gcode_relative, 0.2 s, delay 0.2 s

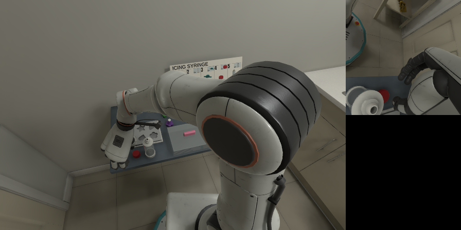R 335 370 72, 32 11 -94, -89 37 -26, 44, tips 21 35 176, 33 100 178, 9 100 177, -14 57 92, -30 56 84. Base. Head 2 50. Camera 18 160 719, 65 2 -76, 3 -100 0

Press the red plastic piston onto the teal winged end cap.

G91 G1 X9.2 Y-5.5 Z-13.6 A-2.0 B6.5 C0.0 S46.9
M100 (index) 0.1 -0.2 -1.0
